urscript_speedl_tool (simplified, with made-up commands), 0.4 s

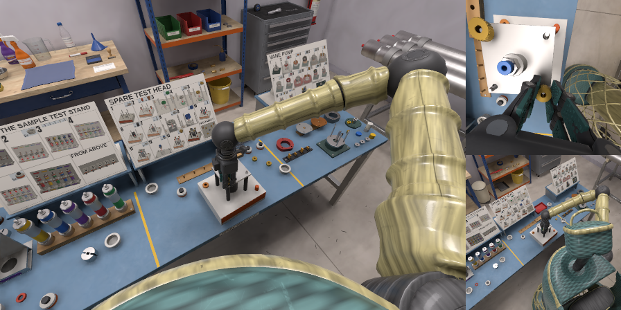R -21 676 480, 0 100 0, 34 0 -94, 21. Head -16 48. Camera 882, 0 74 67, 100 0 0

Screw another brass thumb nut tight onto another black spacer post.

speedl(in_tool([-0.001, -0.001, 0.001, 0.00, 0.00, 0.00]), a=5)
rq_move(176)
set_head([0.00, 0.00])
